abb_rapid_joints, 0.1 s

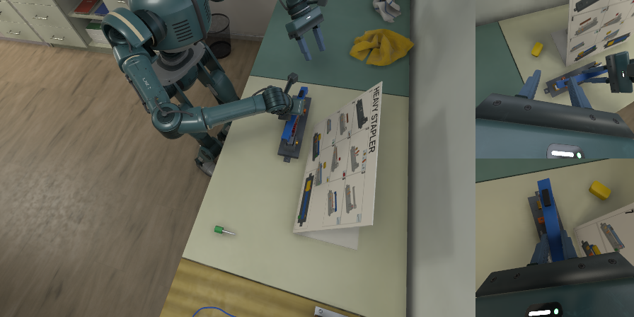R joints 75 26 -80 78 -81 61 -63, 547 -8 102, 6 59 -81, 94 23 23, 24. L joints 76 43 -61 116 -122 87 50, 522 136 237, 60 -16 -78, -26 -97 1, 54. Torso joints 366. Base. Camera 802 -548 851, -36 32 -88, 80 60 -11
T_ROB_R: MoveAbsJ [75.5,26.2,-80.2,77.7,-81.2,61.3,-63.2], vmax, fine, tool0;
T_ROB_R: g_MoveTo 24.1;
T_ROB_L: MoveAbsJ [75.5,42.7,-61.3,116.0,-122.2,87.4,50.3], vmax, fine, tool0;
T_ROB_L: g_MoveTo 53.6;
Set_torso [366.4];
Set_base [0.0,0.0,0.0];

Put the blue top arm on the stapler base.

T_ROB_R: MoveAbsJ [75.1,23.8,-79.4,74.2,-79.3,63.3,-69.9], vmax, fine, tool0;
T_ROB_R: g_MoveTo 11.6;
Set_base [0.0,-0.2,0.0];
